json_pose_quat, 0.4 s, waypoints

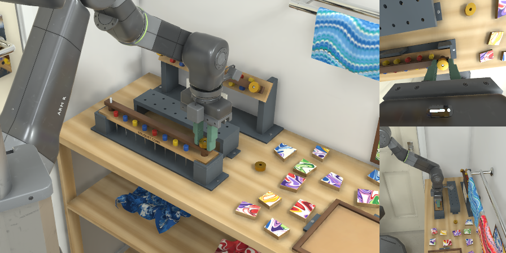R 269 -508 100, 0 0 -100, -93 -37 0, 26. Camera -747 37 944, 73 -37 -57, -44 -90 1
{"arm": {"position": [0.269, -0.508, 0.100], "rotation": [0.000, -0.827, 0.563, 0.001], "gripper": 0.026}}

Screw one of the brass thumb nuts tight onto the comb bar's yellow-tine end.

{"arm": {"rotation": [0.000, -0.473, 0.881, 0.001], "gripper": 0.000}}
